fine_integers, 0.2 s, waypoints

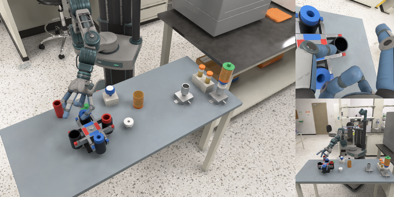R 735 88 170, 74 -3 -67, -4 -100 0, 55, tips 0 -37 157, 93 0 158, 0 37 158, 20 0 103. Base. Camera 1386 514 1055, -68 -11 -73, -21 98 4
73473,8767,17028,28595,-576,12686,5460,0,-3671,15725,9320,0,15759,0,3689,15760,1990,0,10278,0,0,0

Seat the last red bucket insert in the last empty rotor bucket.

71054,5196,18124,28570,-346,12836,5466,0,-3734,15717,9309,0,15763,0,3679,15765,2270,0,9865,1,1,-3
